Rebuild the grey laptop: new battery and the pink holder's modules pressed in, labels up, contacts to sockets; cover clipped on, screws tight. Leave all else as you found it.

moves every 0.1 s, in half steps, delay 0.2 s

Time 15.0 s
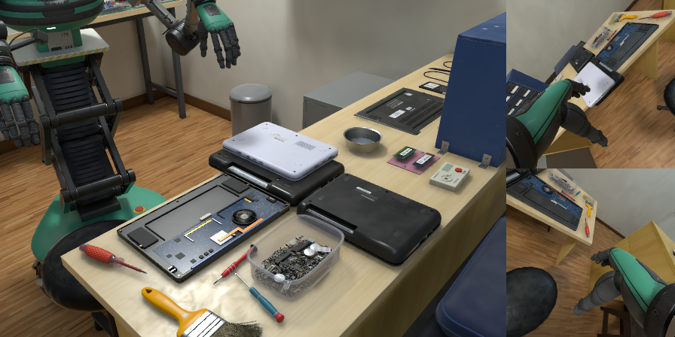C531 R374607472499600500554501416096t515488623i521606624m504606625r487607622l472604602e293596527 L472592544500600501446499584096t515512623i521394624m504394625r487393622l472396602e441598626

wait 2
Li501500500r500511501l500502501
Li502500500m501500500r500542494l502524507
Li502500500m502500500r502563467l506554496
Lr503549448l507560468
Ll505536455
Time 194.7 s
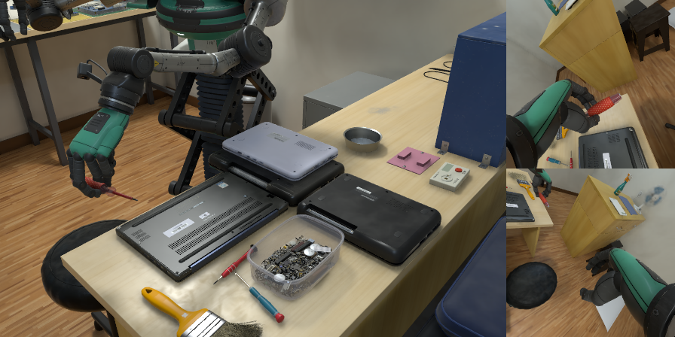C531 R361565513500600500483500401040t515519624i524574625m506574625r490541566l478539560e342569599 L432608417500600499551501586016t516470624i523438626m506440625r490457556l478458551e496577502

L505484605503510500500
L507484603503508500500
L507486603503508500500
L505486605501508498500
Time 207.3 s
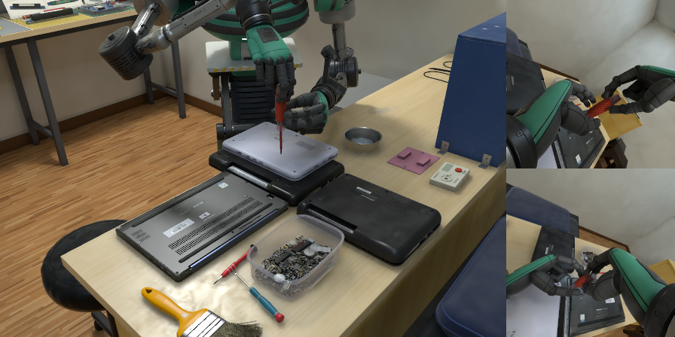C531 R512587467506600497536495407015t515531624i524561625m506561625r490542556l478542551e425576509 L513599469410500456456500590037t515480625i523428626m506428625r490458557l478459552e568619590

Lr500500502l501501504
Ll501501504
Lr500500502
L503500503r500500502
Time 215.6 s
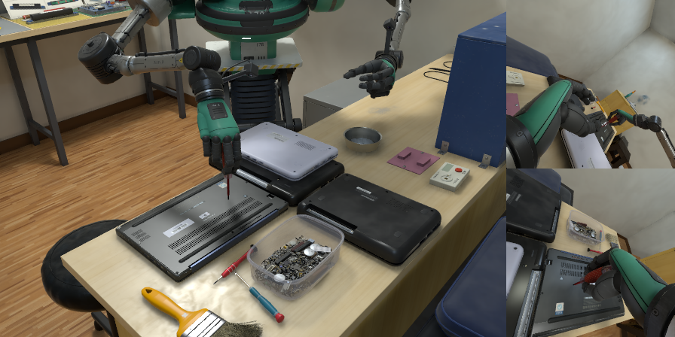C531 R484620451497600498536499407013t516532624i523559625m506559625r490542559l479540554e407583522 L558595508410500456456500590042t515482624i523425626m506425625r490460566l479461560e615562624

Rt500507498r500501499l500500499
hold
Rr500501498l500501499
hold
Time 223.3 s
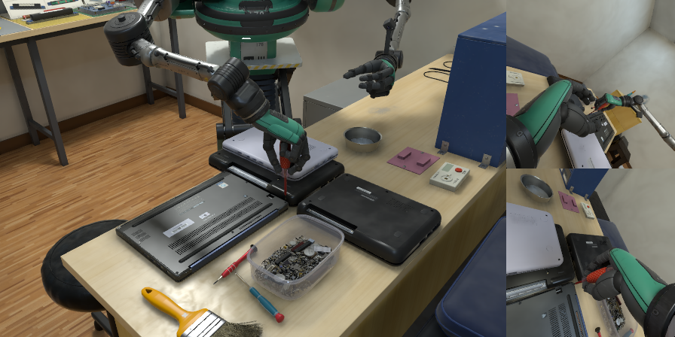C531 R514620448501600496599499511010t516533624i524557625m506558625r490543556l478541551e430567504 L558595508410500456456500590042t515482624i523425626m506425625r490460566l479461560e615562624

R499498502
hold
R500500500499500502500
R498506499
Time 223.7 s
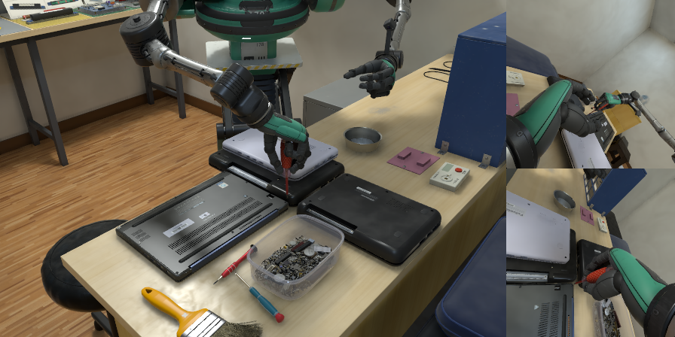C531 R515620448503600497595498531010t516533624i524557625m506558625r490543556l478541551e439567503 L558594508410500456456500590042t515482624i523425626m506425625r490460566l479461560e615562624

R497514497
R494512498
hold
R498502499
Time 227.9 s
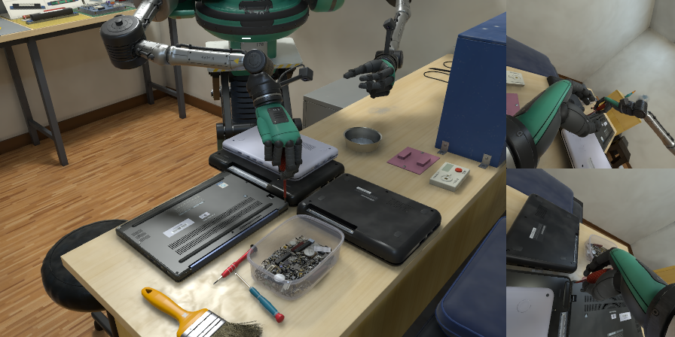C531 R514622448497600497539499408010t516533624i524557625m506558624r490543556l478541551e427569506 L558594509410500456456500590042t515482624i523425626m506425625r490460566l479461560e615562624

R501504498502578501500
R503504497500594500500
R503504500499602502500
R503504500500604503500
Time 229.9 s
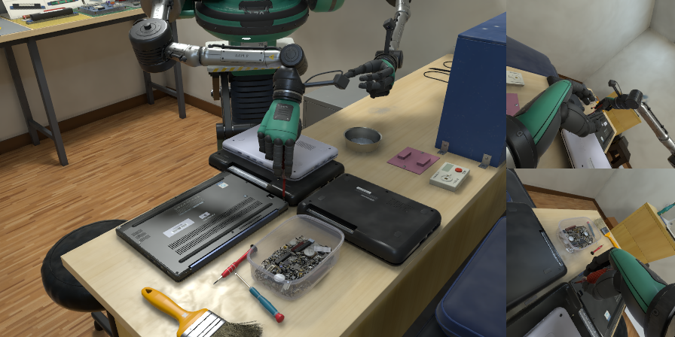C531 R514621449495600501483500401010t516533624i524557625m506558624r490543556l478541551e443571504 L558594509410500456456500590042t515482624i523425626m506425625r490460566l479461560e615562624

R498498499503388497500
R498496499503394497500
R498494496501400498500
R500496497501404498500
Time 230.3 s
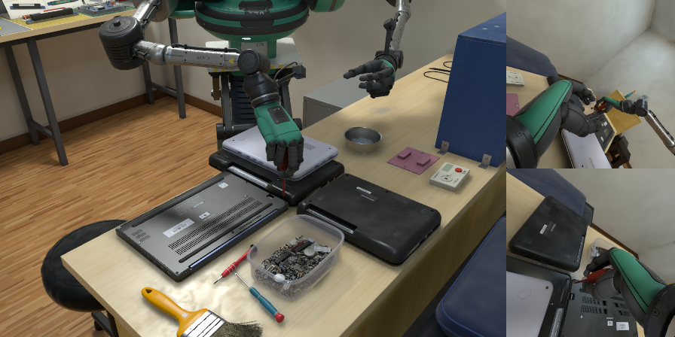C531 R514622449495600499560503420010t516533624i524557625m506558624r490543556l478541551e426569506 L558594509410500456456500590042t515482624i523425626m506425625r490460566l479461560e615562624

R501496496501406498500
R501498496501404498500
R501498498500398500500
R503498500498404499500
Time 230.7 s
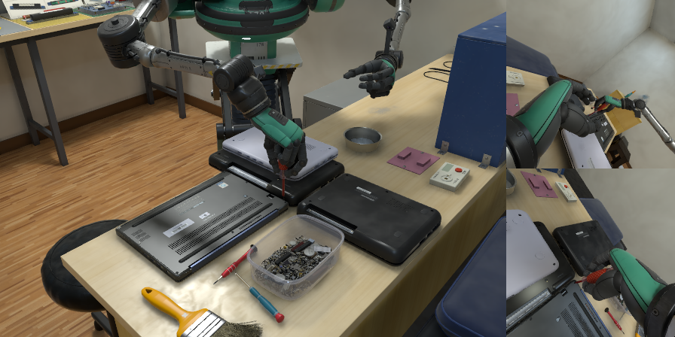C531 R513621448496600497597504477010t516533624i524557625m506558624r490543556l478541551e426568506 L558594508410500456456500590042t515482624i523425626m506425625r490460566l479461560e615562624

R503498500500440497500
R502498501500478500500e522488495
hold
hold
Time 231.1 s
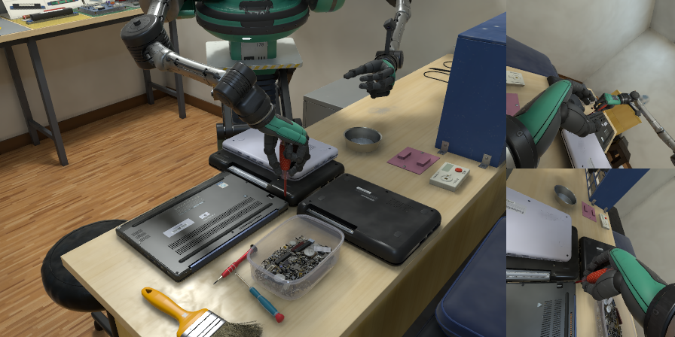C531 R514621448499600496595502531010t516533624i524557625m506558624r490543556l478541551e440568503 L558595508410500456456500590042t515482624i523425626m506425625r490460566l479461560e615562624

R498500499
hold
R500500497
R500500497
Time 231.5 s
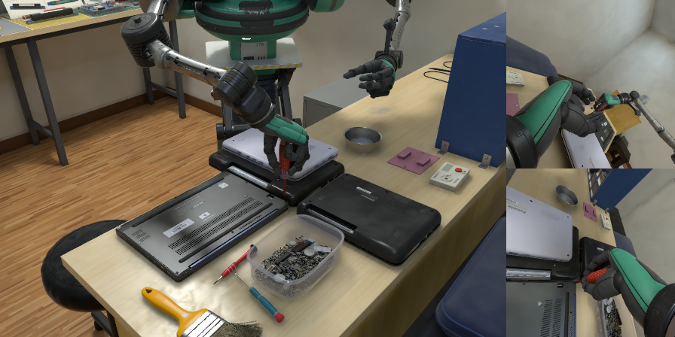C531 R514621448498600496595503531010t516533624i524557625m506558624r490543556l478541551e440567503 L558594508410500456456500590042t515482624i523425626m506425625r490460566l479461560e615562624

R501502498
R500504500
hold
hold
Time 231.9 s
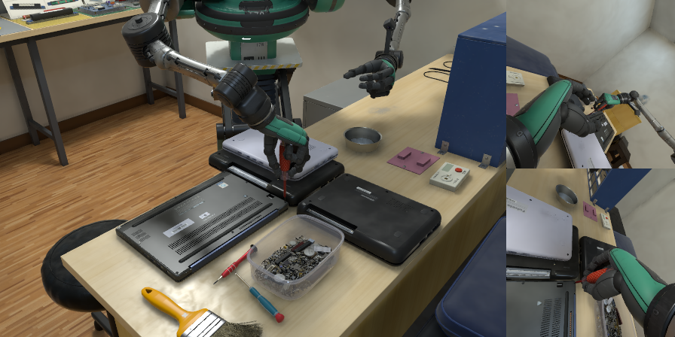C531 R514622448498600496595503531010t516533624i524557625m506558624r490543556l478541551e440567503 L558595508410500456456500590042t515482624i523425626m506425625r490460566l479461560e615562624

hold
R502500501
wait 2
R500500500
hold
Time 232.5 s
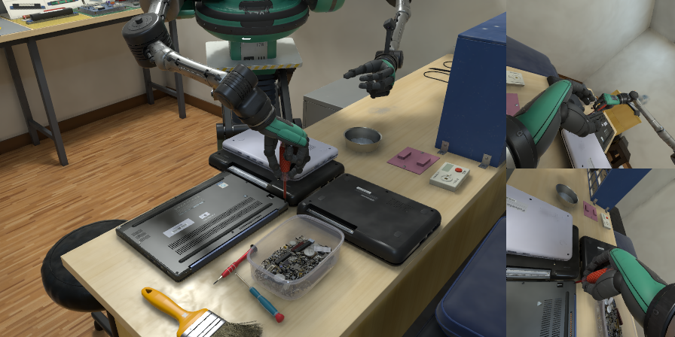C531 R514622448498600496595503531010t516533624i524557625m506558624r490543556l478541551e441567503 L558595508410500456456500590042t515482624i523425626m506425625r490460566l479461560e615562624

hold
R502500501
hold
hold
hold
R501500498
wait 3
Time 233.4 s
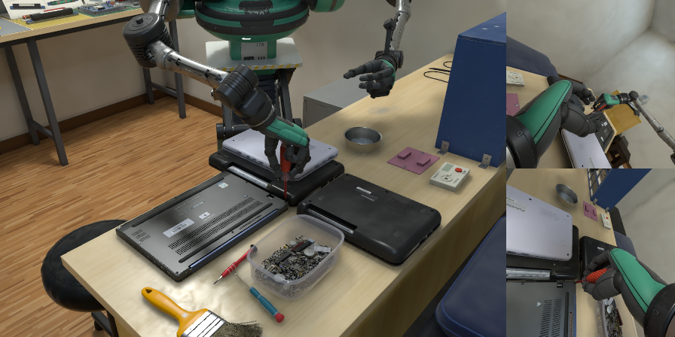C531 R514622448498600496595503531010t516533624i524557625m506558624r490543556l478541551e441567503 L558595509410500456456500590042t515482624i523425626m506425625r490460566l479461560e615562624

R500502500500508500500
R500502500500522500500
R497504500500538500500
R497504500500552500500
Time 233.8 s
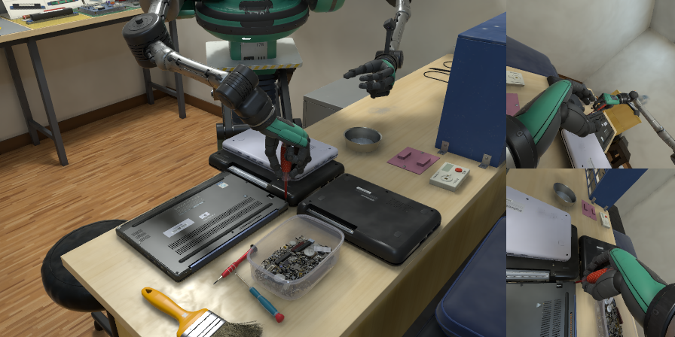C531 R514622448498600496596503527010t516533624i524557625m506558624r490543556l478541551e441567503 L558595508410500456456500590042t515482624i523425626m506425625r490460566l479461560e615562624

R497504500500566500500
R497506500500578500500
R497506500500584500500
R499506502500586500500
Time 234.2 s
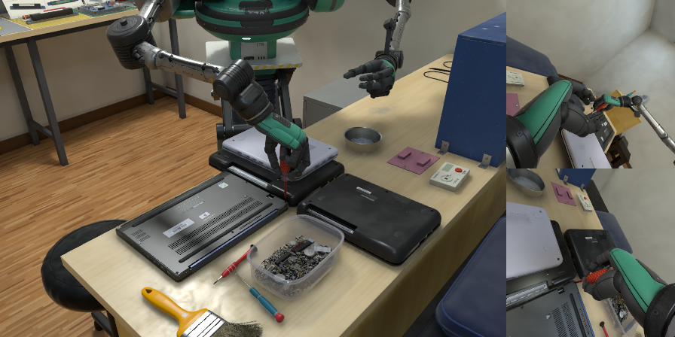C531 R514622448496600497599504486010t516533624i524557625m506558624r490543556l478541551e431569505 L558594509410500456456500590042t515482624i523425626m506425625r490460566l479461560e615562624

R499506502500586500500
R497506500500586500500
R497506500500578500500
R499506502502564501500
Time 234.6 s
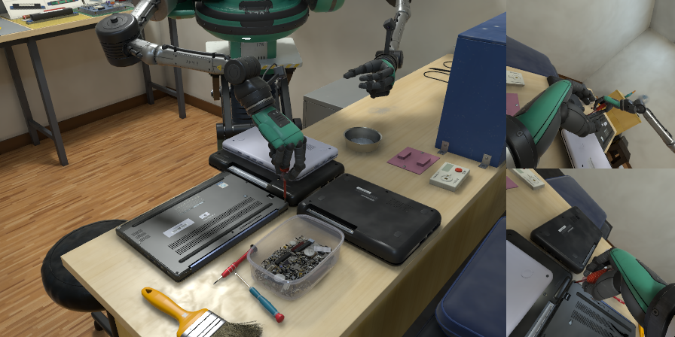C531 R514622448495600500573503431010t516533624i524557625m506558624r490543556l478541551e425568506 L558595509410500456456500590042t515482624i523425626m506425625r490460566l479461560e615562624

R500506500502544501500
hold
R497506500499506502500
hold
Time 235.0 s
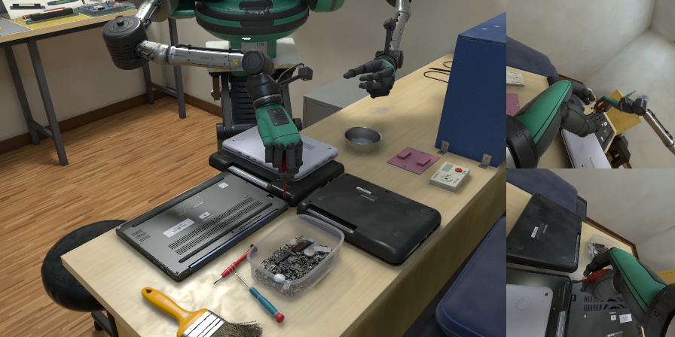C531 R514622448496600502541503409010t516533624i524557625m506558624r490543556l478541551e428569506 L558594509410500456456500590042t515482624i523425626m506425625r490460566l479461560e615562624

hold
R498506499502500501500
hold
hold
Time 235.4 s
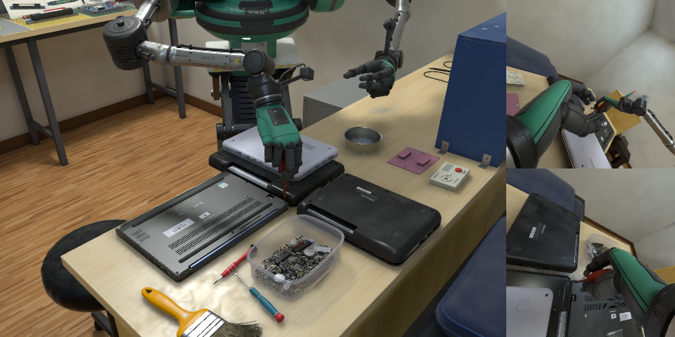C531 R514622448496600501539502408010t516533624i524557625m506558624r490543556l478541551e428569506 L558594509410500456456500590042t515482624i523425626m506425625r490460566l479461560e615562624

R500504500
R500502500
hold
hold
R500502500
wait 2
R500498500
R500496500
hold
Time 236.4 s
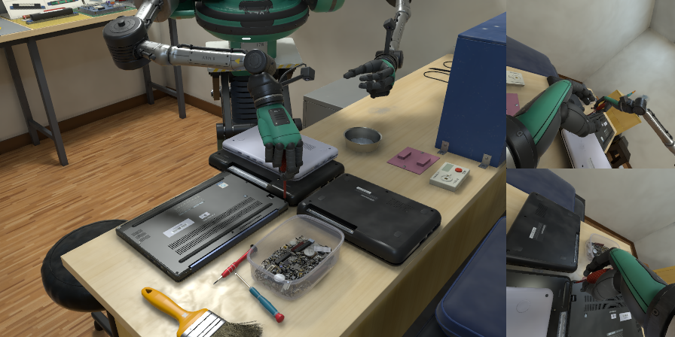C531 R514622448496600502539503408010t516533624i524557625m506558624r490543556l478541551e428569505 L558594509410500456456500590042t515482624i523425626m506425625r490460566l479461560e615562624

R503498500
hold
R500502500
hold
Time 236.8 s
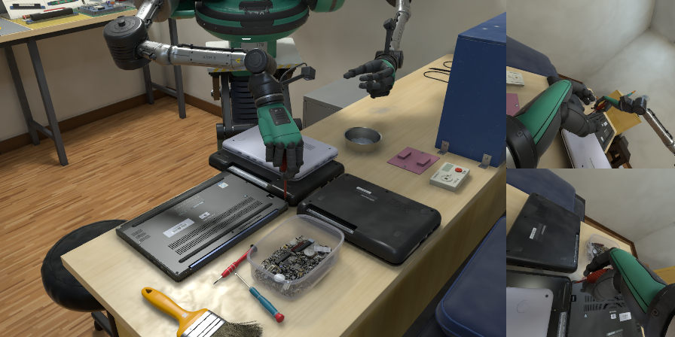C531 R514622448496600502539503408010t516533624i524557625m506558624r490543556l478541551e429569505 L558594508410500456456500590042t515482624i523425626m506425625r490460566l479461560e615562624

hold
hold
hold
R498500499
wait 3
R500502500
hold
hold
R501500498
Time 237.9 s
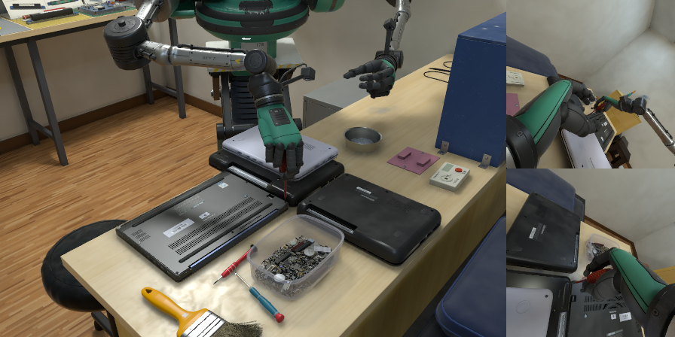C531 R514622448496600502539503408010t516533624i524557625m506558624r490543556l478541551e429569505 L558594509410500456456500590042t515482624i523425626m506425625r490460566l479461560e615562624

R503500500
hold
hold
R500500500
hold
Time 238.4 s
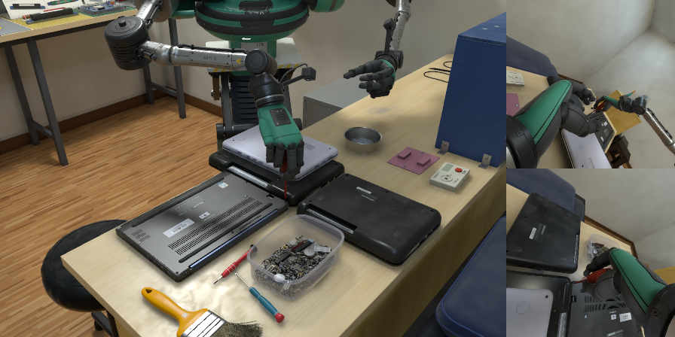C531 R515622447496600502539503408010t516533624i524557625m506558624r490543556l478541551e429569505 L558594509410500456456500590042t515482624i523425626m506425625r490460566l479461560e615562624

R500500500500502500500
R500502500500514500500
R500502500500526500500
R500504500500540500500
R498504499500550500500
R498504499500566500500
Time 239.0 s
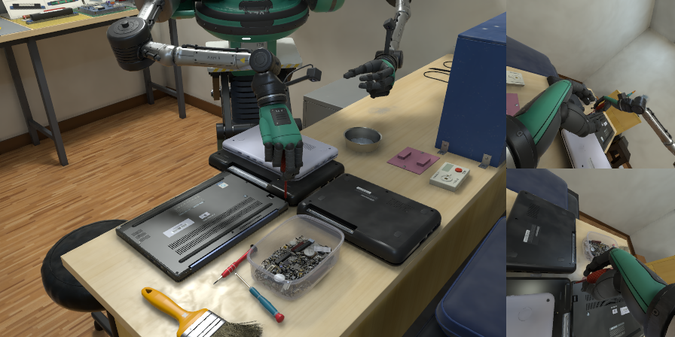C531 R515622447496600502527503404010t516533624i524557625m506558624r490543556l478541551e431570505 L558594509410500456456500590042t515482624i523425626m506425625r490460566l479461560e615562624

R500504500502578501500
R500504500502588501500
R500504500500590500500
R499504502499586502500
